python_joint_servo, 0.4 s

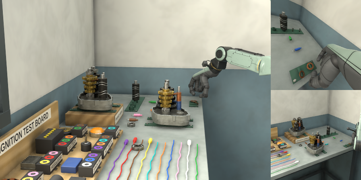R joints 50 -17 114 5 -59 8, 362 -269 31, 14 10 -98, 56 -83 0, 25, tips 22 26 129, 22 87 131, 8 53 90, -14 48 80. Torso joints 788. Base. Camera 430 1606 457, 12 -97 -21, -99 -13 0
arm.servo_j([0.880, -0.300, 1.983, 0.092, -1.023, 0.137])
arm.gripper.move(0.025)
arm.move_thumb(0.022, 0.026, 0.129)
arm.move_index(0.022, 0.087, 0.131)
arm.move_middle(0.008, 0.053, 0.090)
arm.move_ring(-0.014, 0.048, 0.080)
torso.move(0.788)
base.move(0.000, 0.000, 0.000)

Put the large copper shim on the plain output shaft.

arm.servo_j([0.823, -0.287, 1.925, 0.052, -0.974, 0.200])
arm.move_middle(0.008, 0.053, 0.089)
arm.move_ring(-0.014, 0.048, 0.079)
